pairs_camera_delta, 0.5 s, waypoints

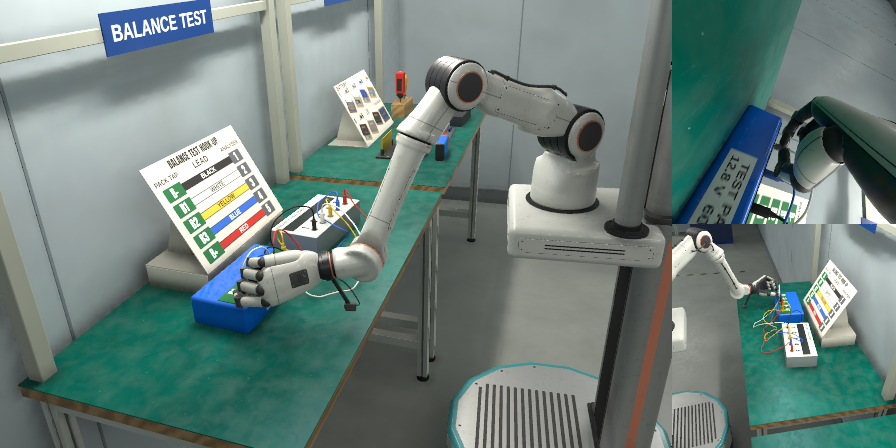R -214 138 1306, -80 1 60, -57 31 -76, 0, tips 23 55 154, 29 79 158, 9 64 89, -14 61 79, -31 60 72. Base. Camera 756, -5 -91 -42

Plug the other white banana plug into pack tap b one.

position x=+4 y=+7 z=+5 rotation rx=+0.4 ry=+0.4 rz=-0.7 thumb thumb_x=+5 thumb_y=+16 thumb_z=-9 index index_x=+0 index_y=-18 index_z=-11 middle middle_x=+0 middle_y=+0 middle_z=+0 ring ring_x=+0 ring_y=-1 ring_z=+1 little little_x=+1 little_y=-1 little_z=+1 | base forward=+0 left=+0 turn_left=+0.0
